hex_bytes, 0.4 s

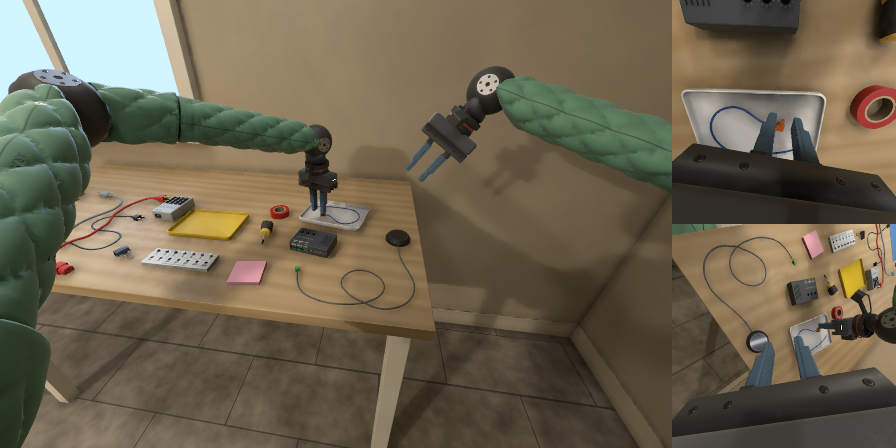R 190 244 622, -57 82 3, -77 -55 33, 29. L -55 424 772, 0 100 0, -85 0 52, 22. Camera 466, 0 53 85, 100 0 0

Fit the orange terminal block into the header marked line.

7FA800804800800800BD47C980B90380280381BCD4
